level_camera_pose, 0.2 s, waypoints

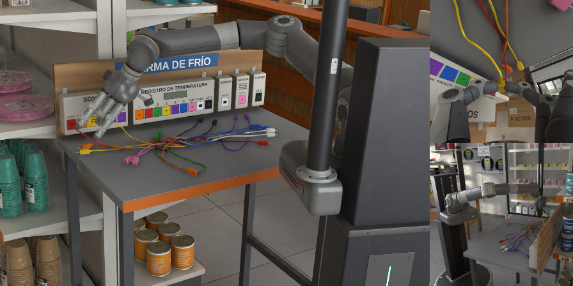R -319 599 1689, -50 87 7, -19 -3 -98, 9, tips 0 -17 157, 30 122 159, 0 15 159, -30 118 163. Camera 687, 2 36 93, 100 -4 0
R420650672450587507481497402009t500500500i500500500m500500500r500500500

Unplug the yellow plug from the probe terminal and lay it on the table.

R424648666450587503489497401000t500514492i500492506m500479488r500493505
